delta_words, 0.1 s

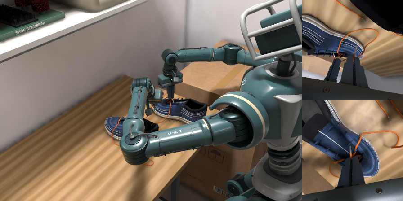R 72 809 1185, 3 100 -3, -89 1 -46, 2. L -7 765 1068, 22 80 56, -96 9 25, 3. Base. Camera 919, -2 57 82, 100 3 0

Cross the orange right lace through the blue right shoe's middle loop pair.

R right 4 down 1 near 4 close 2 L right 0 close 3 B500500500
